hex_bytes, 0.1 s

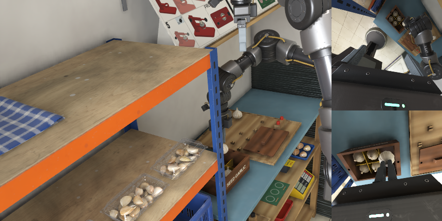R 134 821 1282, 0 100 0, 60 0 80, 7. L 199 348 1104, 0 100 0, 17 0 99, 110. Base. Camera 1811, -6 45 89, 99 12 0

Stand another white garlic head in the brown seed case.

8007FF82F800800800FFF800800800800800800000800800800
